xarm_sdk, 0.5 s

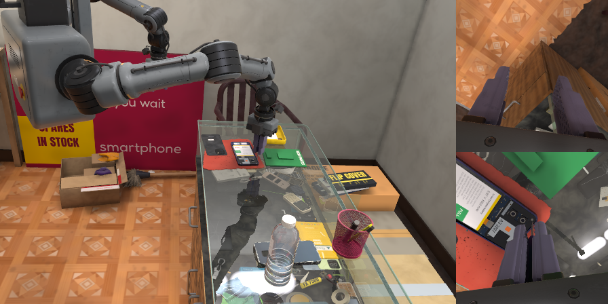R 585 -310 1024, 0 -1 -100, 41 -91 1, 9. L 474 253 1061, 0 -1 -100, 100 0 0, 50. Base. Camera -258 -1244 1723, 52 69 -50, 82 -56 9
right.set_servo_cartesian([585.4, -310.3, 1024.4, 179.7, 0.0, 24.1])
right.set_gripper_position(81)
left.set_servo_cartesian([474.1, 252.5, 1061.1, -180.0, 0.4, 90.1])
left.set_gripper_position(453)
base.move(0.0, 0.0, 0.0)

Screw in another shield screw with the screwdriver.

right.set_servo_cartesian([582.8, -308.3, 1022.9, 180.0, -0.1, 91.9])
right.set_gripper_position(0)
left.set_servo_cartesian([474.2, 252.6, 1061.3, -180.0, 0.4, 90.1])
base.move(-0.1, 0.0, 0.0)
